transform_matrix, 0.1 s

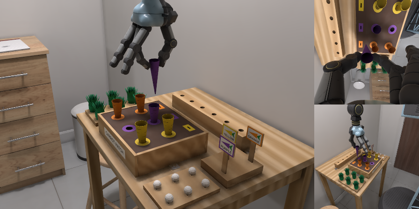R 466 300 229, 1 1 -100, -98 -22 -1, 23, tips 0 -24 176, 30 106 171, 0 22 178, -30 114 166. Camera 217 -503 472, 28 87 -42, 95 -31 0
matrix: 0.216 -0.976 0.007 0.466 -0.976 -0.216 0.009 0.300 -0.007 -0.008 -1.000 0.229; gripper: 0.023; thumb: 0.000 -0.024 0.176; index: 0.030 0.106 0.171; middle: 0.000 0.022 0.178; ring: -0.030 0.114 0.166

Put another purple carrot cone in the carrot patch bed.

matrix: 0.216 -0.976 0.001 0.423 -0.976 -0.216 0.001 0.264 0.000 -0.001 -1.000 0.223; gripper: 0.009; thumb: 0.000 -0.020 0.175; index: 0.030 0.105 0.171; middle: 0.000 0.016 0.176
